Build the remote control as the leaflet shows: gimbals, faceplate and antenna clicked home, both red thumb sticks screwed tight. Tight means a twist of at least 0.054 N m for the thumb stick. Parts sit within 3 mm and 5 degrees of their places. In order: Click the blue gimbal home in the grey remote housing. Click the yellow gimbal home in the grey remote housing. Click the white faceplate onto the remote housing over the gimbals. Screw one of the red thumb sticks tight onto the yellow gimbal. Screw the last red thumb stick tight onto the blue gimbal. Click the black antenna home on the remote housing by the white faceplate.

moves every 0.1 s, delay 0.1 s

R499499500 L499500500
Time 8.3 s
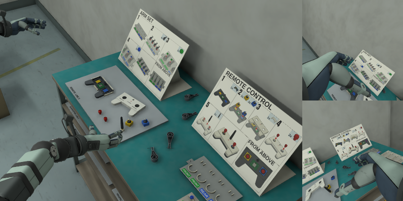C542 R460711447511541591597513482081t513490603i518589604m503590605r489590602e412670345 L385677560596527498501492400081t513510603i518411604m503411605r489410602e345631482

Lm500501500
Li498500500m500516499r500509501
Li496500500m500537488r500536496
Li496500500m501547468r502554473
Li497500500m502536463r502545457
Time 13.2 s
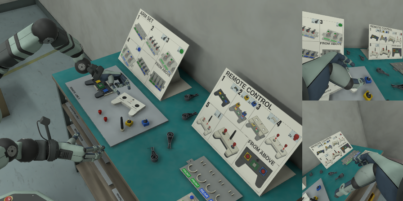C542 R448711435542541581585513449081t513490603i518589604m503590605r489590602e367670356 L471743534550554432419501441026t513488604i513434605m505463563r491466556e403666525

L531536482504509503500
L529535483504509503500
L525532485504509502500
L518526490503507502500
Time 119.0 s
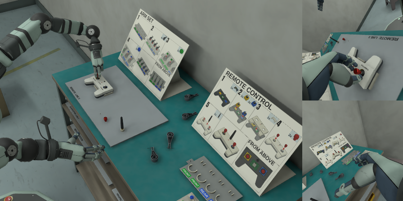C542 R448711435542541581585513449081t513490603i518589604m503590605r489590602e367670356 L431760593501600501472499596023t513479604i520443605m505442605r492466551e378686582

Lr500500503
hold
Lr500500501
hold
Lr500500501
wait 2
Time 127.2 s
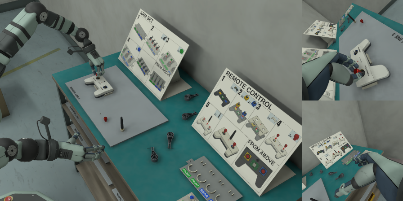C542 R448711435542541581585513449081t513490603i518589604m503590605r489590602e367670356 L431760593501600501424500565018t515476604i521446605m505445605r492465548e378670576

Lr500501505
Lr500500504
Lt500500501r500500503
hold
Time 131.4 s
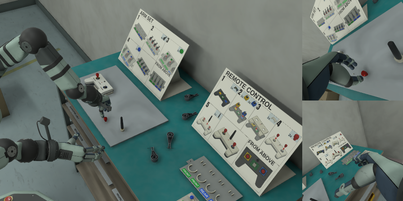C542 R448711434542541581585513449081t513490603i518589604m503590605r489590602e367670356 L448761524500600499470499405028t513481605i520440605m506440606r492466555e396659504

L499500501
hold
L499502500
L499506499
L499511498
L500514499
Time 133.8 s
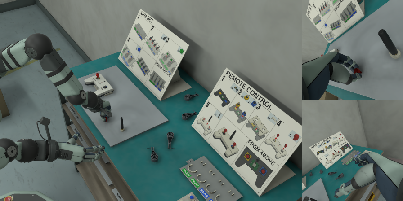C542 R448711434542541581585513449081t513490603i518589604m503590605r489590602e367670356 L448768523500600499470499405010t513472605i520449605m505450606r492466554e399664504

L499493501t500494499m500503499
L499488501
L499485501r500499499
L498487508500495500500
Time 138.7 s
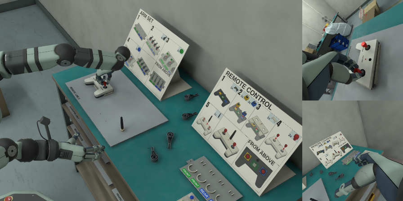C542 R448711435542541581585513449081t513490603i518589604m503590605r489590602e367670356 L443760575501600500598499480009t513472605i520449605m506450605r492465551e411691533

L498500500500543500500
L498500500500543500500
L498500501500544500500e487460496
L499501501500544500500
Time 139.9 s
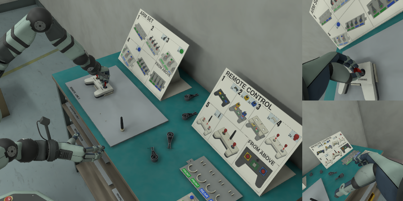C542 R448711434542541581585513449081t513490603i518589604m503590605r489590602e367670356 L442760575501600500449501414009t514471605i520448605m506450606r492465551e393654537

L499501501500544499500
L499501501500544499500
L499501501499544500500
L499501501499544500500
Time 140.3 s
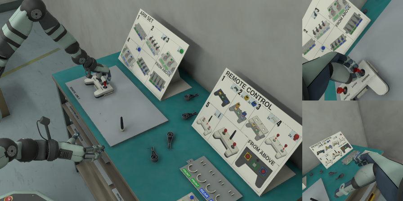C542 R448711435542541581585513449081t513490603i518589604m503590605r489590602e367670356 L442760575501600500408501461010t513471605i520448605m506450606r492465551e384653552

L499501501500545500500
L499501501500544500500
L499501501500544500500
L499501501500544500500
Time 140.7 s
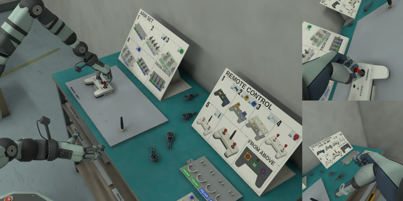C542 R448711435542541581585513449081t513490603i518589604m503590605r489590602e367670356 L442760576502600501403501523010t513472605i520449605m506450606r492465551e381658564

L499501501500545501500
L499501500500544501500
L499501500500544500500
L499501500500544500500
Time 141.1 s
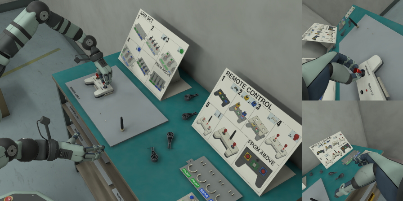C542 R448711435542541581585513449081t513490603i518589604m503590605r489590602e367670356 L443760575502600500436501577010t513472605i520450605m506451606r492465551e384669570

L499501500500545501500
L499501500501544501500
L499501500501544501500
L499500501501544501500
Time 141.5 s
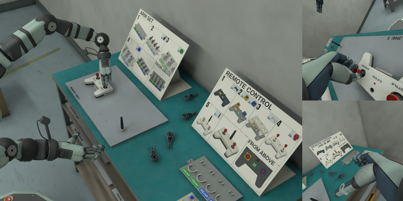C542 R448711435542541581585513449081t513490603i518589604m503590605r489590602e367670356 L443760575501600500495500600010t513473605i520450605m506452606r492465551e388687575

L498500502501543500500
L498500501501542500500
L498500500501535501500
L498500500501525501500
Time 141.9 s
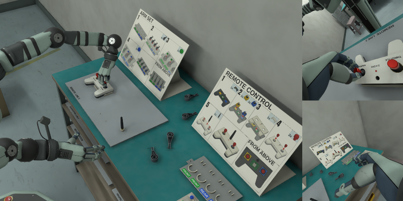C542 R448711435542541581585513449081t513490603i518589604m503590605r489590602e367670356 L443760575502600500551499586010t513472605i520449605m506451606r492465551e394699571

L498500500501513501500
hold
hold
L498500500500500500500
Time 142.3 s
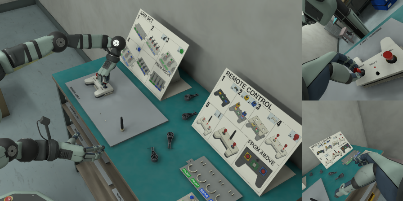C542 R448711435542541581585513449081t513490603i518589604m503590605r489590602e367670356 L443760575501600500561499579010t513472605i520449605m506451606r492465551e395701569

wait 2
L498500500500502500500t500495499i500502500e501498497
L498499500500504500500t500498500i500501500m500501500e502496496
L498499500500504500500t500501500i500499500m500499500
hold
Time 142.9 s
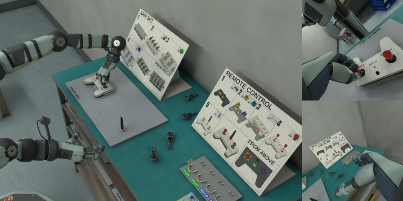C542 R448711435542541581585513449081t513490603i518589604m503590605r489590602e367670356 L443760575501600500564499577011t513472605i520448605m506450606r492465551e396699569

L498499500500492500500t500501500i500499500m500499500
L498499500500480500500t500501500i500499500m500499500
L498499500501464500500t500503500i500497500m500497500
L498499500501452500500t500506500i500494500m500491499r500500501
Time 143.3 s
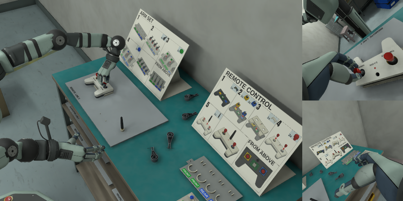C542 R448711435542541581585513449081t513490603i518589604m503590605r489590602e367670356 L443760575501600500548499587014t513474605i520447605m506448606r492465551e392696572

L498499498500447499500i500495500r500501503e481460511
L498498497499446499500t500503499i500498500m500496499r500501504
L498498499499446499500
L498498500500446500500m500502500r500500502
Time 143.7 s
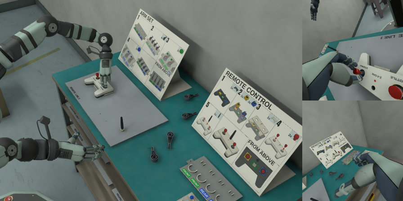C542 R448711435542541581585513449081t513490603i518589604m503590605r489590602e367670356 L443760575501600500475500597025t513479605i520442605m506441605r492466554e385677573

L498499500500446500500
L499500500500447500500
L499500500500447500500e488470487
L499500499501446500500
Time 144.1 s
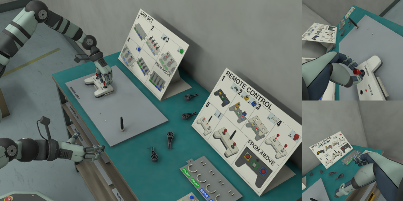C542 R448711435542541581585513449081t513490603i518589604m503590605r489590602e367670356 L442760576501600500414501550023t513479604i520443605m506443605r492466555e379661568

L499500499501446500500
L499500499501447500500e513482465
L499499499500447500500
L500499499500446500500
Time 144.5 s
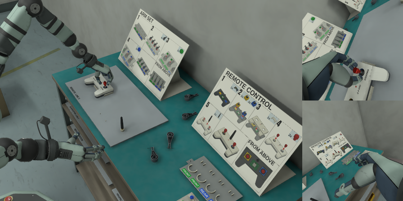C542 R448711435542541581585513449081t513490603i518589604m503590605r489590602e367670356 L442760576501600500403501475023t513479604i520443605m506443605r492466555e383653555

L500499500501446500500
L500499500501445500500
L500499500500445500500
L500500501500445500500
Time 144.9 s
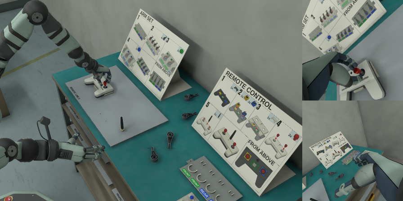C542 R448711434542541581585513449081t513490603i518589604m503590605r489590602e367670356 L442760575501600500449501414023t513479604i520443605m506443605r492466555e393655538

L499500501500445500500
L499500500501446500500
L499499500501446500500
L499499500500446500500
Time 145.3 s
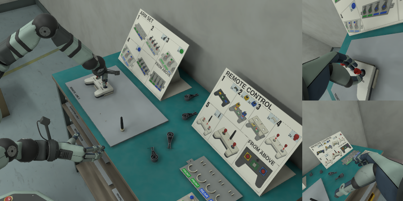C542 R448711434542541581585513449081t513490603i518589604m503590605r489590602e367670356 L442760575501600501525500403023t513479604i520443605m506443605r492466555e402666532

L499500500500446500500
L498500501500446500500
L499500500499446500500
L500499499499449499500e509553508
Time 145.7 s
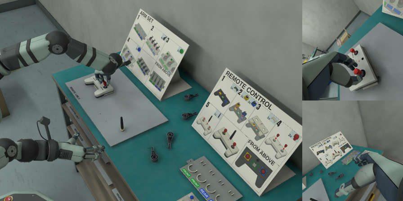C542 R448711434542541581585513449081t513490603i518589604m503590605r489590602e367670356 L442760576501600501587500450023t513479604i520443605m506443605r492466555e410687532

L500499498499459500500
L498498500499470500500
L497498500500484500500e499508510
L498499500500494500500
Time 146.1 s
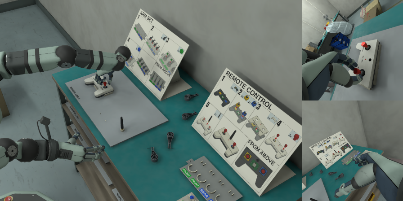C542 R448711435542541581585513449081t513490603i518589604m503590605r489590602e367670356 L443760575501600501600499502023t513479604i520443605m506443605r492466555e411697537

L499499499
hold
Li500501500m500502500
Lt500497500i500505500m500505500
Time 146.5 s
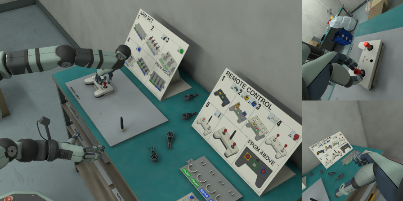C542 R448711434542541581585513449081t513490603i518589604m503590605r489590602e367670356 L443760575501600501600499505023t513479604i520443605m506443605r492466555e411697537

L498499499499500500500
Lt500496500i500505500m500505500
L499499500i500505500m500505500
Lt500497501i500505500m500505500
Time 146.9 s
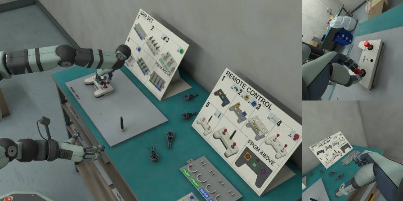C542 R448711435542541581585513449081t513490603i518589604m503590605r489590602e367670356 L443760575501600500600499505015t513476604i520448605m506448605r492466555e411697537

Lt500497501i500502500m500506500
Lt500496500i500500499m500500499
L499500500500502500500t500497499i499503499m499502499e499498500
L499500500500509500500t500496498i499504499m499503498r500500499e500491495
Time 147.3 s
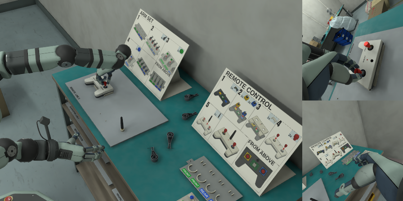C542 R448711434542541581585513449081t513490603i518589604m503590605r489590602e367670356 L443760575501600500600499504011t513474605i520449605m506451606r492466555e411697537

L498500500500518499500t500498499r500500498
L498499499500529499500
L499499499500538500500t500497499m500502499r500500498
L499500500500543500500
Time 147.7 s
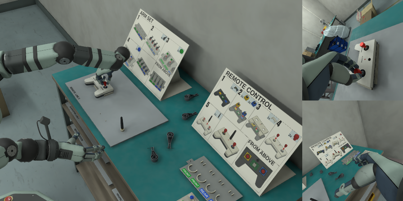C542 R448711435542541581585513449081t513490603i518589604m503590605r489590602e367670356 L443760575501600500596499473010t513474604i520450605m505452605r492466553e410687532

L498500500500544500500
L498500500500544499500
L499500500500544499500
L499500500500544500500e486469494
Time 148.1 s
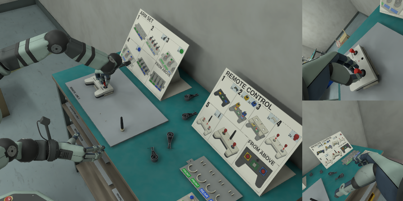C542 R448711435542541581585513449081t513490603i518589604m503590605r489590602e367670356 L442760575501600500561499421010t513474604i520450606m505452605r492466552e405671530

L499500500500544500500
L499500500500543499500
L499500501500543499500
L499500501500543500500
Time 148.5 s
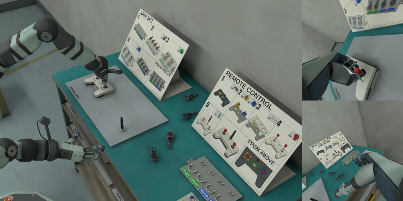C542 R448711435542541581585513449081t513490603i518589604m503590605r489590602e367670356 L442760575501600500502500400010t513473604i520450606m505452605r492466552e399660530

L499500500499544500500
L499501500499544499500t498497499m500501500r500499499
L498501500499544499500e483490532
L498501500500544500500
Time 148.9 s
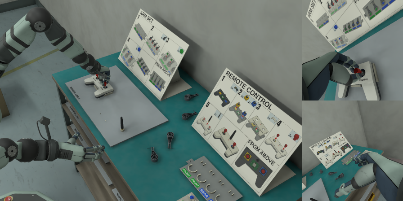C542 R448711435542541581585513449081t513490603i518589604m503590605r489590602e367670356 L442760575501600500442500419010t512473604i520450606m505452605r492466552e392653539

L499501500500543500500
L499500500499543500500
L499500500499544499500t501498500
L498500500499545499500
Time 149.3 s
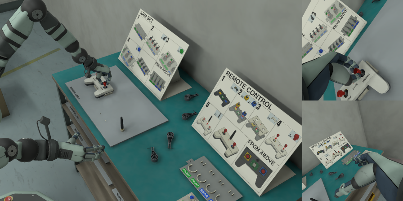C542 R448711435542541581585513449081t513490603i518589604m503590605r489590602e367670356 L442760575501600500405501468010t511473604i520450606m505451605r492465551e384653554

L498500501500545500500
L498500500500544500500
L498500500500544500500
L498500500500544499500
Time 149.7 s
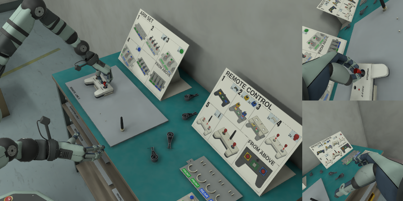C542 R448711435542541581585513449081t513490603i518589604m503590605r489590602e367670356 L443760576501600500405501531010t512473604i520450606m505451605r492465551e382661565

L498500500500544499500
L498500500500543500500
L499500500500544500500
L499500499500543500500
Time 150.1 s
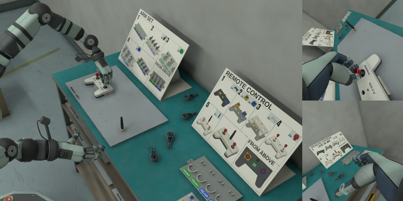C542 R448711435542541581585513449081t513490603i518589604m503590605r489590602e367670356 L443760575501600500443501582010t512473604i520450606m505452605r492465551e386674571

L498500499500544500500
L498500499500544500500
L499499501500543500500
L499499501500543500500
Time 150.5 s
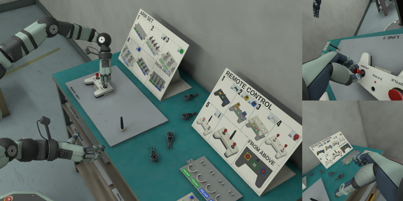C542 R448711435542541581585513449081t513490603i518589604m503590605r489590602e367670356 L443760575501600500504500600010t512474604i520450606m505452605r492465551e389693575

L498499500500541500500
L498499498500534501500
L498499499500525501500e513506486
L498499499500513500500i499505498
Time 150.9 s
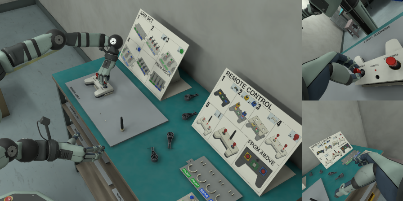C542 R448711434542541581585513449081t513490603i518589604m503590605r489590602e367670356 L443760575501600500555500584010t512473604i520450606m505451606r492465551e395700570

hold
hold
hold
L499499500500502500500i500502500
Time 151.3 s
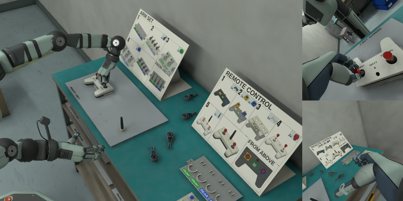C542 R448711435542541581585513449081t513490603i518589604m503590605r489590602e367670356 L442760575501600499561500580010t512474604i520451605m505452605r492465551e395700570

L499499500500504500500t500499500i500501500m500501500
L499499499501505500500t500501500i500500499m500499500e504498496
Li500500499
L498499500500493500500t500501500i500499500m500499500
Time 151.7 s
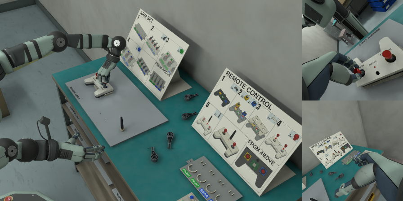C542 R448711435542541581585513449081t513490603i518589604m503590605r489590602e367670356 L443760575501600500565499576012t512474604i520449605m505451606r492465551e396699568

L498499500500479500500t500502500m500499500
L498499500500464500500t500503500i499497500m500496500
L498499500500453500500t500505500i499494500m500492499r500500501
L498499499500447500500t501503500m500491499r500501503
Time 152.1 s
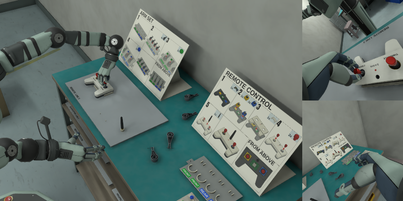C542 R448711435542541581585513449081t513490603i518589604m503590605r489590602e367670356 L443760576501600500533500595016t512477604i520448605m505448606r492465551e390692574

L498498498500446500500m500495500e483453504
L499498498500446500500m500499500r500501503
L498499500500446500500
L498499500500446499500
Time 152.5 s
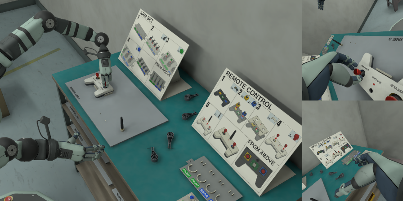C542 R448711435542541581585513449081t513490603i518589604m503590605r489590602e367670356 L442760576500600500456500590024t513479604i520443605m505442605r492466555e383672573

L499499500500446500500
L499500500501446500500
L499500499501447500500
L499500499501447500500
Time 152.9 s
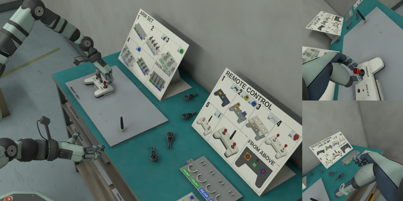C542 R448711435542541581585513449081t513490603i518589604m503590605r489590602e367670356 L442760576500600500405501532024t513479604i520443605m505442605r492467555e378659567

L500499499500446501500
L500499499500446500500
L499499500501447500500
L499499500501446501500
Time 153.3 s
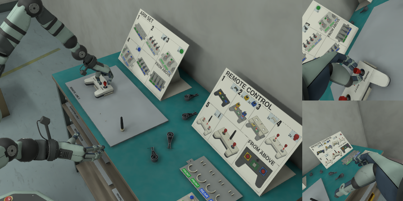C542 R448711435542541581585513449081t513490603i518589604m503590605r489590602e367670356 L442760576501600499410500456024t513479604i520443605m505442605r492467555e384653553

L500499500501445501500
L500500500501445500500
L500500500501445500500
L500499500500445500500
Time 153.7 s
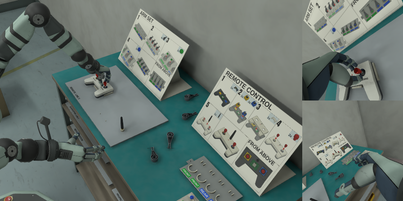C542 R448711434542541581585513449081t513490603i518589604m503590605r489590602e367670356 L442760576500600500467500406024t513479604i520443605m505442605r492467555e395658538

L499499500500445500500
L499500500501446500500
L499500500501446500500
L499500500500446501500
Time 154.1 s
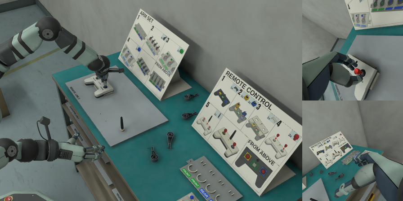C542 R448711434542541581585513449081t513490603i518589604m503590605r489590602e367670356 L443760575501600500544500410024t513479604i520443605m505442605r492467555e405671533

L498499501500446501500
L499499500500447500500e516557496
L500499499499449499500
L499499499499458499500
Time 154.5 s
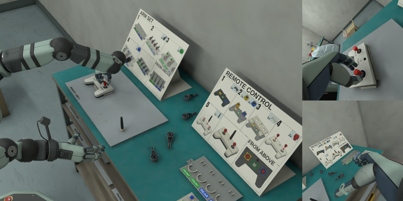C542 R448711434542541581585513449081t513490603i518589604m503590605r489590602e367670356 L443760576501600501595500468024t513479604i520443605m505442605r492467555e411693533

L498499499499470500500e498520517
L498498500500484500500
hold
L498499499500499500500
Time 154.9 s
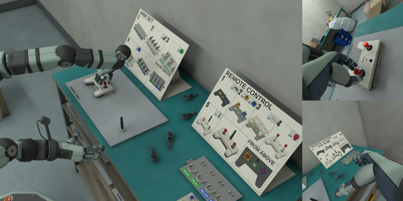C542 R448711435542541581585513449081t513490603i518589604m503590605r489590602e367670356 L443760575501600501600499504024t513479604i520443605m505442605r492467555e411697537

hold
hold
L499500500t500498500i500502500m500501500
Lt500495500i500505500m500504500e500499501
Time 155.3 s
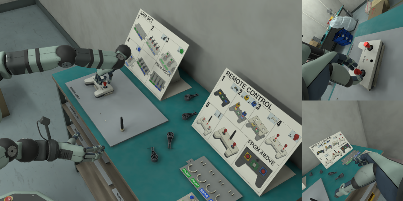C542 R448711435542541581585513449081t513490603i518589604m503590605r489590602e367670356 L443760575501600500600499505024t513479604i520443605m505442605r492467555e411697537

Lt500495500i500505500m500504500
Lt500496500i500506500m500504500
Lt500496500i500506500m500505500
Lt500496500i500506500
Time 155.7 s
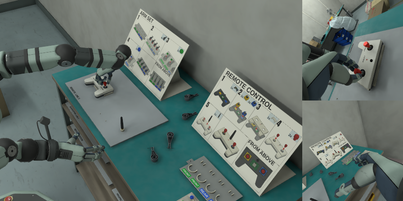C542 R448711435542541581585513449081t513490603i518589604m503590605r489590602e367670356 L443760575501600500600499505013t513474605i520449606m505447605r492467555e411696538

Lt499500500i500501499m500505500
L499500499500502500500t500501500i500500499m500505500
L499500499499509500500t500497499i500504499m501500500e500493496
L499500499499518500500t501494498i499506499m500500499r500499499
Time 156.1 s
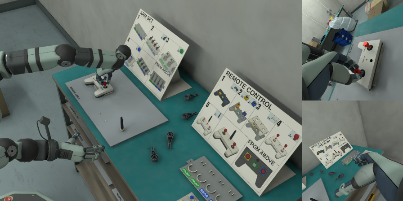C542 R448711435542541581585513449081t513490603i518589604m503590605r489590602e367670356 L443760575500600500600500499011t513474605i520449606m505451606r492467555e411695537

L498499499500529499500t500495499i499506499m500500499r500500498
L498499499500538499500m500502499
L498499499500543500500r500500498
L498500500500544500500i499504499
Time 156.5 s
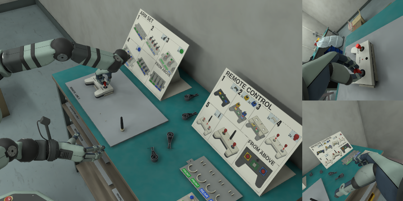C542 R448711434542541581585513449081t513490603i518589604m503590605r489590602e367670356 L443760575501600500587499451010t513473605i520451606m505450605r492466553e409682531

L498500500500544500500m500501500
L499500500500544500500
L499500500500544499500
L499500500500544499500
